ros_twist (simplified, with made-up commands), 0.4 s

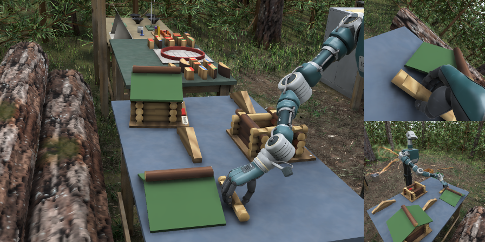R 631 185 24, 16 0 -99, 99 0 16, 27, tips 17 25 124, 21 68 125, 4 67 126, -13 67 122, -28 63 109. Base. Camera 1099 1201 789, -24 -88 -41, -97 24 4

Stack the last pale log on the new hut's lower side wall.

twist: {linear: {x: -0.006, y: -0.103, z: 0.143}, angular: {x: 0.00, y: 0.00, z: 0.23}}
gripper: {position: 0.013}
thumb: {thumb_x: 0.000, thumb_y: 0.000, thumb_z: 0.000}
index: {index_x: 0.000, index_y: 0.000, index_z: 0.000}
middle: {middle_x: 0.000, middle_y: 0.000, middle_z: 0.000}
ring: {ring_x: 0.000, ring_y: 0.000, ring_z: 0.000}
little: {little_x: 0.000, little_y: 0.000, little_z: 0.000}
cmd_vel: {linear: {x: 0.000, y: 0.000}, angular: {z: 0.000}}
